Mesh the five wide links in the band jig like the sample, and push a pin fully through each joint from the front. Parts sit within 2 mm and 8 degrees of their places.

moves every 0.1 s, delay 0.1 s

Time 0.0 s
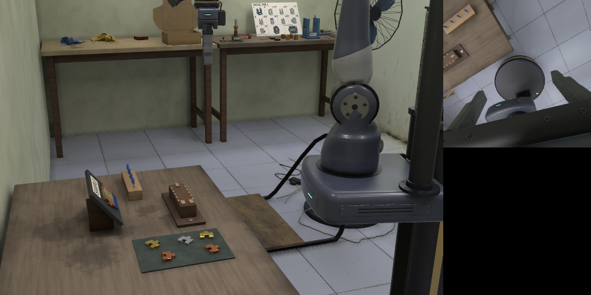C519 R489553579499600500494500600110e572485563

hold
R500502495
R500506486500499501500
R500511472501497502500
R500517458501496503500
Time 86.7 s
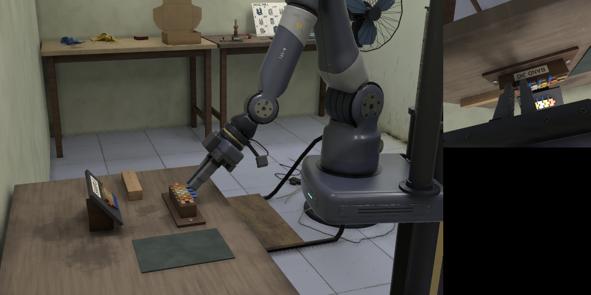C519 R480611515433571479530500405012e548492543

R507482502499500500540
R510480504500500500540
R513478505500500500540
R516477506500500500540
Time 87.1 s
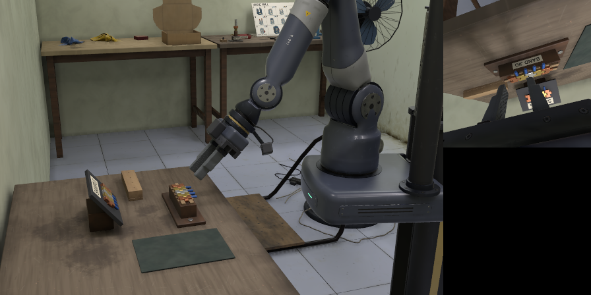C519 R484603516433571478530500405043e559487549

R517477506500500500537
R516477506
R514479505
R511485504
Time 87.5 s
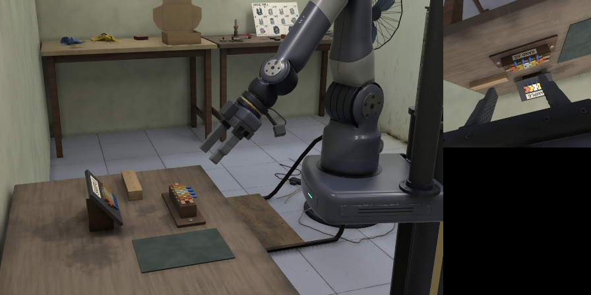C519 R491593518433571479530500405079e574484558

R506493502
hold
hold
hold
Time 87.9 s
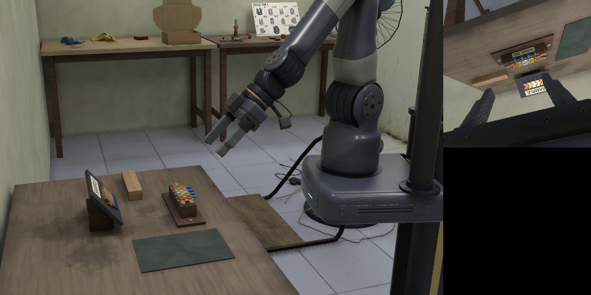C519 R493591518433571479530500405080e578484560

hold
R499500501
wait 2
R500500501
hold
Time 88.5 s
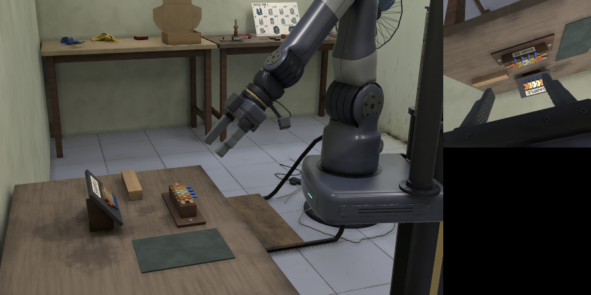C519 R493591518433571479530500405080e577484560

hold
R500500501500499500500
hold
hold
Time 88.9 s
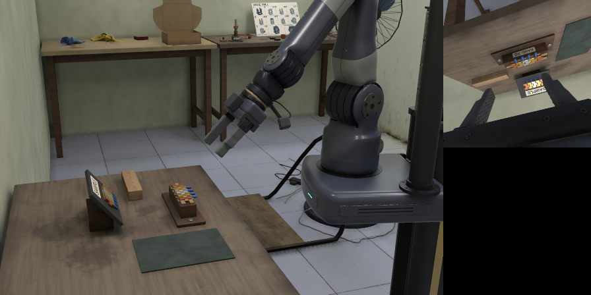C519 R493591519433571478531500405080e577484560

hold
hold
hold
hold
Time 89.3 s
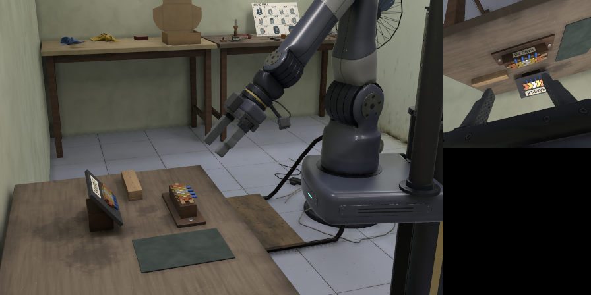C519 R493591519433571478531500405080e577484560

hold
hold
hold
hold
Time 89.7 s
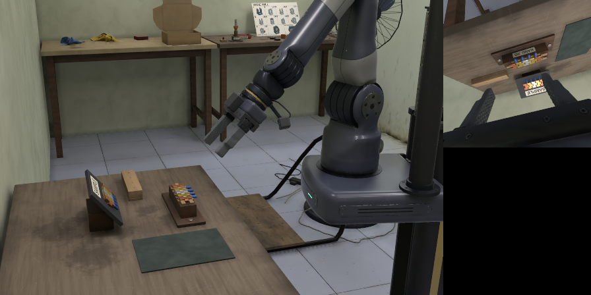C519 R493591519433571478531500405080e577484560

done
